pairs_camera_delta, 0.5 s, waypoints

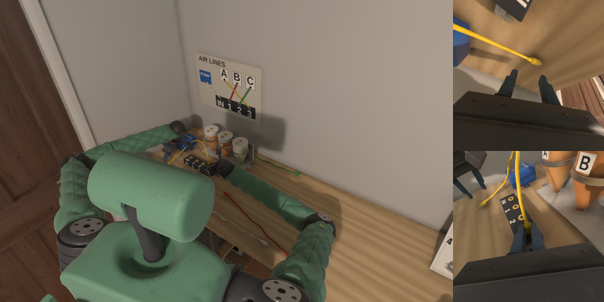R -86 75 1617, -42 -7 90, 85 -36 37, 12. L -321 27 1681, -36 65 67, -30 60 -74, 45. Base. Camera 1094, -6 -79 -61

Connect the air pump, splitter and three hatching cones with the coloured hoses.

R: position x=+1 y=+5 z=+5 rotation rx=-0.8 ry=+0.5 rz=-0.3 grip=-12 | L: position x=-3 y=-5 z=-2 rotation rx=+0.0 ry=-0.1 rz=+0.0 | base forward=+0 left=+0 turn_left=+0.0
